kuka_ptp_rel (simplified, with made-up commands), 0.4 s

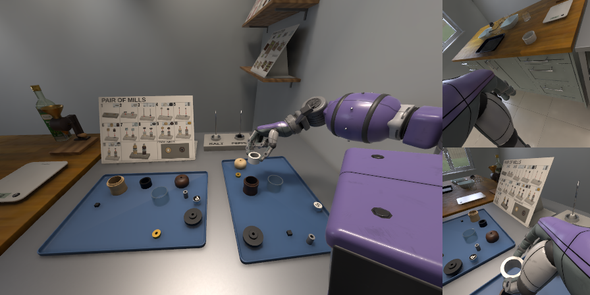R joints 102 116 -86 95 147 -57 -21, 331 -492 1048, 8 64 -76, 99 -11 1, 21, tips 15 22 124, 16 71 125, 6 45 63, -10 42 56. L joints 13 66 65 113 81 -108 1, 328 498 1136, 0 0 -100, -100 0 0, 96, tips 15 12 123, 21 -106 124, 4 -106 125, -13 -107 122. Torso joints 435. Base. Head -52 31. Camera 141 -71 1342, 53 -67 -51, -78 -62 0

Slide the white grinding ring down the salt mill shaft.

R: PTP_REL {A1 -6.26, A2 -2.83, A3 8.51, A4 -0.56, A5 -8.11, A6 11.63, A7 19.11}
R: GRIP(6.0)
L: PTP_REL {A1 -0.07, A2 -0.09, A3 -0.10, A4 0.05, A5 -0.08, A6 0.07, A7 -0.02}
